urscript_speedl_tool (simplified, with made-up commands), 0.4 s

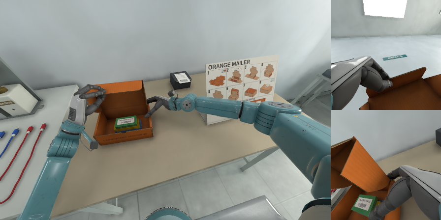R -100 430 409, -88 37 -32, -25 22 94, 96, tips 15 -13 123, 21 106 124, 4 106 125. L -235 280 353, 46 7 89, 2 100 -9, 0, tips 14 -38 124, 18 -50 125, 4 -52 124. Base. Head -14 47. Camera 513, 0 73 68, 100 0 0

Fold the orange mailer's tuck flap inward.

right: speedl(in_tool([0.000, 0.000, 0.000, 0.00, 0.00, 0.00]), a=5)
right: rq_move(0)
right: set_thumb([0.000, 0.000, 0.000])
right: set_index([0.000, 0.000, 0.000])
right: set_middle([0.000, 0.000, 0.000])
left: speedl(in_tool([0.000, 0.010, -0.001, 0.08, 0.01, 0.07]), a=5)
left: rq_move(255)
left: set_thumb([0.000, 0.000, 0.000])
left: set_index([0.000, 0.000, 0.000])
left: set_middle([0.000, 0.000, 0.000])
set_base([0.000, 0.000, 0.000])
set_head([0.00, 0.00])
